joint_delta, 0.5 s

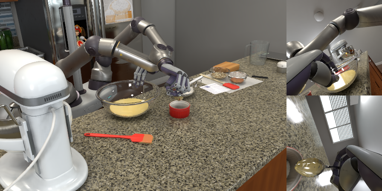R joints -12 53 68 -101 60 67, 763 -282 118, 16 -68 -72, 92 -16 35, 0, tips 17 42 113, 23 53 113, 6 31 98, -10 29 100. L joints -15 47 83 84 61 -119, 498 -138 86, -2 -77 -63, -15 63 -76, 4, tips 17 -43 137, 24 -67 138, 6 -59 138, -13 -67 134. Camera 1148 -1169 542, -47 79 -39, 87 50 -4

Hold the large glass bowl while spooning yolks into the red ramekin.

R503508465566485467501t501505496i500498499m500500502r500500500 L502500501502502496496t500491497i499506498m500504498r500501499
